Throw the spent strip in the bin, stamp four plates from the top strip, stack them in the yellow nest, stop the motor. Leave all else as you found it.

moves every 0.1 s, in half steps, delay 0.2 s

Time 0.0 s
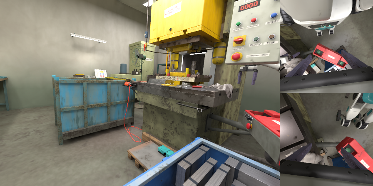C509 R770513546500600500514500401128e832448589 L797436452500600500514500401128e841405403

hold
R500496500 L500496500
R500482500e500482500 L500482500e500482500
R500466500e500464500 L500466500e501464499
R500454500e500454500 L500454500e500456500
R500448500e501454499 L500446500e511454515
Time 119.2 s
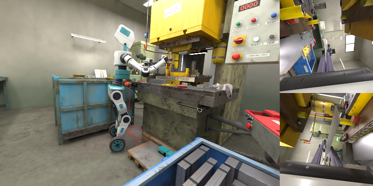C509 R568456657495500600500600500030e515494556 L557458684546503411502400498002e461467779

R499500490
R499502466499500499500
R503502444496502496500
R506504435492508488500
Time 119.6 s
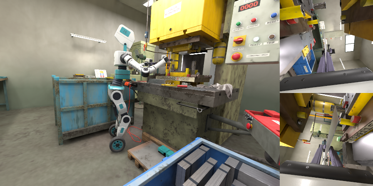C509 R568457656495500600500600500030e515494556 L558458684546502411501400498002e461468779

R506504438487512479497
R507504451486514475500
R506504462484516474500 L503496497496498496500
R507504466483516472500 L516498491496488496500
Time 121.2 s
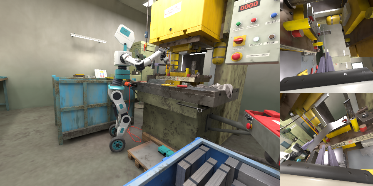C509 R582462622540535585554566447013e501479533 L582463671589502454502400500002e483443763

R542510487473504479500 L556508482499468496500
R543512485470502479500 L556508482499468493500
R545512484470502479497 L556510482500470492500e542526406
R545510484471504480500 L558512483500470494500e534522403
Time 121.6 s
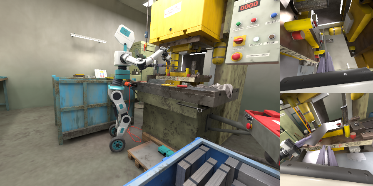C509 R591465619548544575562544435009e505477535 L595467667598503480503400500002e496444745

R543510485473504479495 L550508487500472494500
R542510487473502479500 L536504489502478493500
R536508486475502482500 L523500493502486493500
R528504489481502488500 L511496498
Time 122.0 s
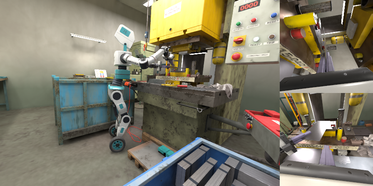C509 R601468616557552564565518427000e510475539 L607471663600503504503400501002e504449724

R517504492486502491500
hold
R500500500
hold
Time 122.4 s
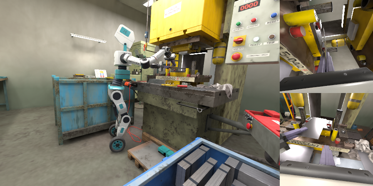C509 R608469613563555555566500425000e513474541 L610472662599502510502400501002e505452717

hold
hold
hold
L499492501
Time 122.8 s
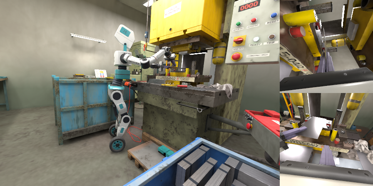C509 R608469613563555555566499425000e513474541 L610471662599502510502400501002e505452717

L499490501
hold
hold
hold
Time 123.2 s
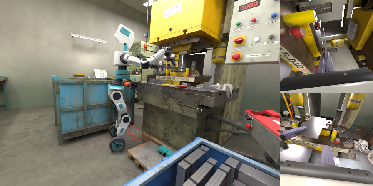C509 R608469613563555555566500424000e513474541 L610471662599502510502400501002e505451718

hold
hold
hold
hold
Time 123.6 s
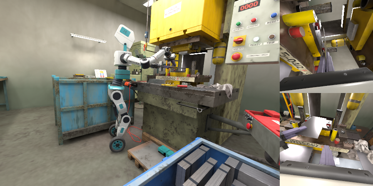C509 R608469613563555555566500424000e513474541 L610471662599502510502400501002e505451718

hold
hold
hold
hold
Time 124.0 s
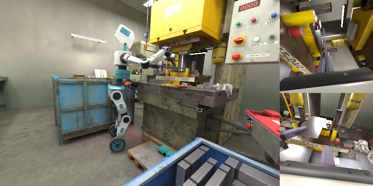C509 R608469613563555555566500424000e513474541 L610471662599502510502400501002e505451718

hold
L515510514503498497500
L531526526506498497500
L534532529506498497500
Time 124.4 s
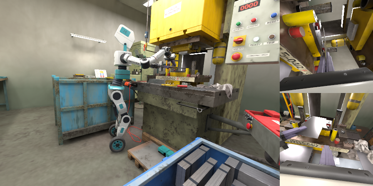C509 R608469613563555555566500424000e513474541 L610471662599502510502400501002e505451718

L526526523503498497500
L515522514
L510520508
L509514498
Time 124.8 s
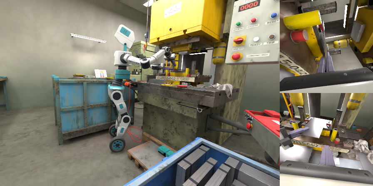C509 R608469613563555555566500424000e513474541 L617478667599504511504400498002e505455717

L509506492499498496500
L509502486496500496500
L506504486496502496500
L501502499496502496500
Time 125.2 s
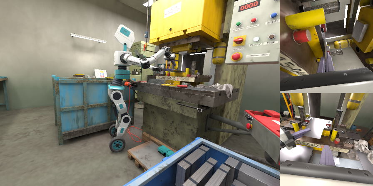C509 R608469613564555555566499424000e513474541 L619481668599502513502400497002e505459714

L501498507e498490515
L505496512
R500498500 L509496513
L512498513
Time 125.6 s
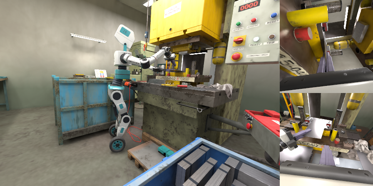C509 R608469613563555555566500424000e513474541 L620482667599500513500400500002e505460713

L514498512
L509498510
hold
L509498510
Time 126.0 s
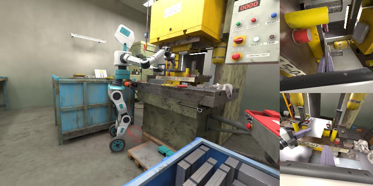C509 R608469613564554555566500424000e513474541 L621482669599500512500400500002e505460713

hold
hold
hold
hold
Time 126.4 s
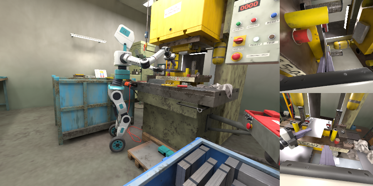C509 R608469613564554555566499424000e513474541 L621482669599500512500400500002e505460713

hold
hold
hold
hold
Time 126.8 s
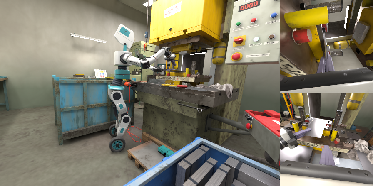C509 R608469613564554555566499424000e513474541 L621482669599500512500400500002e505460713

hold
hold
hold
hold
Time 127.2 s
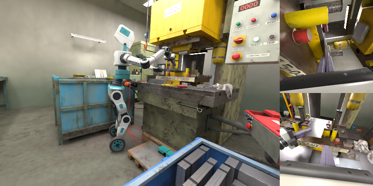C509 R608469613564554555566499424000e513474541 L621482669599500512500400500002e505460713

hold
hold
hold
hold
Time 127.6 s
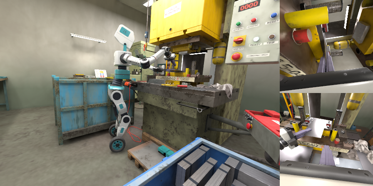C509 R608469613564554555566499424000e513474541 L621482669599500512500400500002e505460713

hold
hold
hold
hold
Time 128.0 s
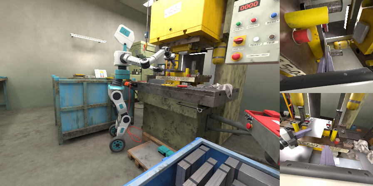C509 R608469613564554555566499424000e513474541 L621482669599500512500400500002e505460713

hold
hold
hold
hold
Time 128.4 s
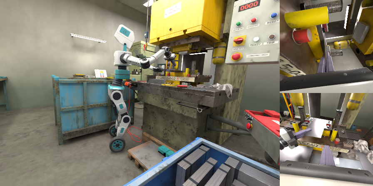C509 R608469613564554555566499424000e513474541 L621482669599500512500400500002e505460713

Re504516510
Re511532525
Re515544538
Re517548546
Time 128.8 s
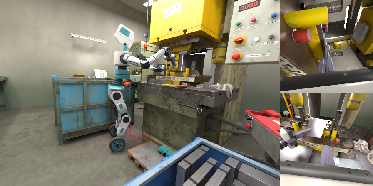C509 R608469613564554555565499424000e514475542 L621482669599500512500400500002e505460713

Re519544551
Re518540553
Re518538559
Re519534563
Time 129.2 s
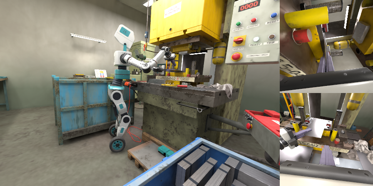C509 R608469613563554555566500425000e517485552 L621482669599500512500400500002e505460713

Re515526559
hold
hold
hold
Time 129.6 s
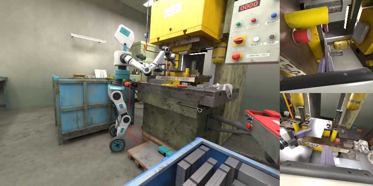C509 R608469613563554555566500425000e521492564 L621482669599500512500400500002e505460713

hold
hold
hold
hold
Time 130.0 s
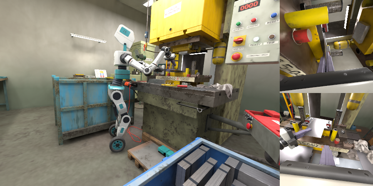C509 R608469613564554555566499425000e521492565 L621482669599500512500400500002e505460713

L501502501500500500500
hold
hold
hold
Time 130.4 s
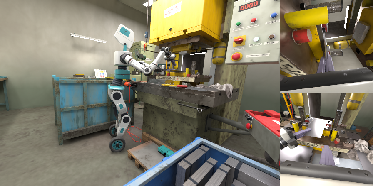C509 R608469613564554555566499425000e521492565 L621482669599500512500400500002e505460714

L500500500
hold
hold
hold
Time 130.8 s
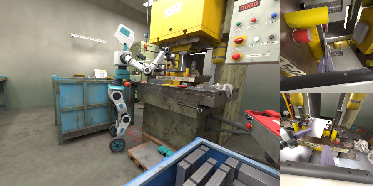C509 R608469613563554555566500425000e521492565 L621482669599500512500400500002e505460714

hold
L500500500500500500528
hold
hold
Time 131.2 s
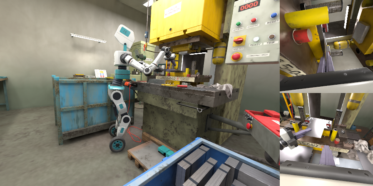C509 R608469613563554555566500425000e521492565 L621482669599500512500400500002e505460714

hold
hold
hold
hold
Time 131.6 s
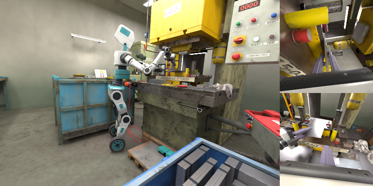C509 R608469613563554555566499425000e521492565 L621482669599500512500400500030e505460714

hold
hold
hold
hold
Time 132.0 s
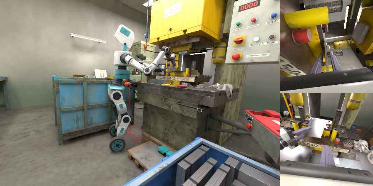C509 R608469613563554555566500425000e521492565 L621482669599500512500400500030e505460714

hold
R490504492499502501500 L490498501
R470516479497506505500 L469496501
R448528463494510511500 L445494498500500500503
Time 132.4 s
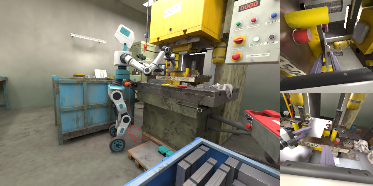C509 R608469613563554555566500425000e521492565 L621482669599500512500400500030e505460713

R430536452492514515500 L420494491
R421542445491516516500e452510438 L404494486500500500504e497482535
R418544442489516518500e437494412 L397494485e496480528
R418548442489516518500e430486410 L407484487507502502500
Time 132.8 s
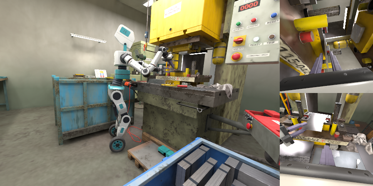C509 R598475606563561548560501420000e516496559 L610481668599500511500400500030e505458721

R419556446489514518500e428488422 L431464492519504507500
R423564448490512519500e427494437 L455448498528508510495
R428570449490510519500e425498449 L469442498530510513500
R434576454489510518500e424504461 L475440499532510514493
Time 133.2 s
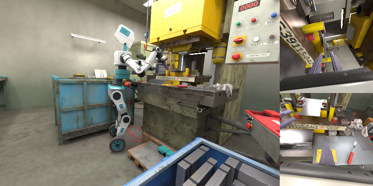C509 R580485594561571535550501413000e501495541 L590477665600502509503400493034e503451727

R440584457489508515500e429520481 L476440500533510513500
R448590460489504515500e435536497 L477442499532510512500
R455594465491502516500 L479444500530510513500
R463598471491502514500 L477442502530512513495
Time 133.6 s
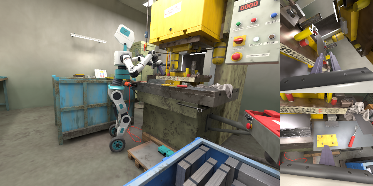C509 R565501584554580525543500410000e484497533 L584464665599510503511405469027e499435733

R470600476491500511500 L475442499532512512500
R476602479492498510500 L475442499532512512500
R481604482494496511500 L475444496530514513500
R484606485494496511500 L475444496529516511495
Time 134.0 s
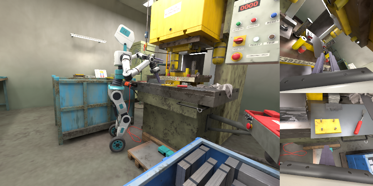C509 R557523577546587520543498410000e470505535 L579452665598519498515417447022e492421737

R484604485492496510500 L475446496531516510500e457448509
R484604485494496508500e468516515 L473446494531516510500e457450506
R487604485494494508500e475516517 L473444494529518509500
R485604486494494508500 L473446494528518510495
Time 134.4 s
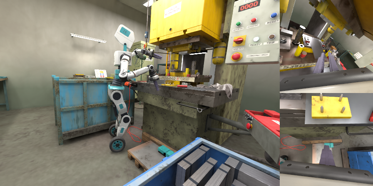C509 R553546574538591517545497411000e461509537 L573440664595529492515433427017e483410739

R485604486494496508500 L475448493528520510500
R484604485494496508500 L474448492529520509500
R485604484494496508500 L474448492529520509500
R487602485494496508500 L471448491529520509496
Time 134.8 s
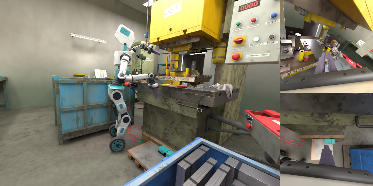C509 R550569571532594514549496413000e457512540 L567428663592538487508451413012e475402741

R488598487494496508500e507520523 L472448493528520510500
R488586487495496507500e507520523 L474448492528522510500
R489566491496496504500 L474450492529522509500
R493542493497498503500 L472450493529520509494
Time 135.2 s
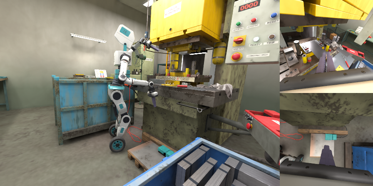C509 R547591567525596511552496415000e458515544 L561416661586547482496471404006e471398740

R499518499 L471450494528518507500
L476456494525518507500
L483466496518514505500
L490478498511508503500
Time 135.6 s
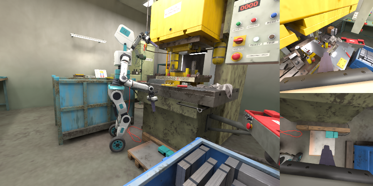C509 R546602566522597510554496416000e459517547 L555405659580557481483491402000e470395735

hold
L499498499
L500500500
hold
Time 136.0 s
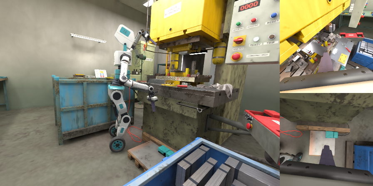C509 R546601566522597510554496416000e459517547 L552400659576562481476500403000e470393731

hold
hold
R500502500 L501504501
hold
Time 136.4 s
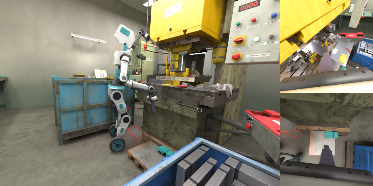C509 R546601566522597510554496416000e459517547 L552400659577561481476500403000e470393731

hold
hold
hold
hold
